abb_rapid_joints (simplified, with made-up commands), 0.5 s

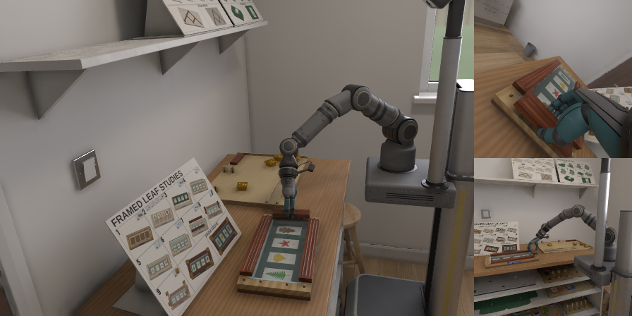R joints -38 46 3 77 47 42 -85, 408 434 54, -3 5 -100, -6 100 5, 28, tips 14 18 104, 19 58 105, 4 59 105. Torso joints 559. Base. Camera 175 1564 702, 32 -88 -36, -95 -32 -7
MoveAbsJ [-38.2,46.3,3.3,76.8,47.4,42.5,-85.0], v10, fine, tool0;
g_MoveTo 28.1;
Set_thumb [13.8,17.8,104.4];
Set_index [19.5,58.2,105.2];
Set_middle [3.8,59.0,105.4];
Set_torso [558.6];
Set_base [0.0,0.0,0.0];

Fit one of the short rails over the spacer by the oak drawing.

MoveAbsJ [-37.7,47.3,4.1,77.0,48.0,41.2,-86.6], v20, fine, tool0;
g_MoveTo 13.1;
Set_thumb [16.8,45.1,95.2];
Set_index [17.7,40.6,99.2];
Set_middle [3.8,49.0,101.9];
Set_base [0.0,-0.2,0.0];
